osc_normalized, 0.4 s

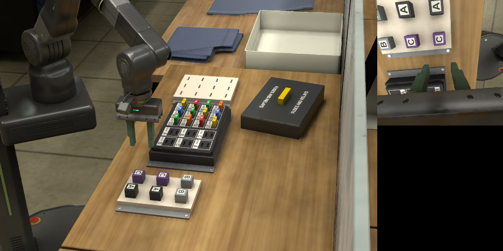R 225 -528 116, 0 1 -100, -85 52 1, 39. Base. Camera -73 -1904 963, 26 83 -50, 95 -32 -4

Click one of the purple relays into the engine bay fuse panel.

[-0.145, -0.188, -0.373, 0.000, 0.000, 0.000, 0.30, 0.000, 0.000, 0.000]
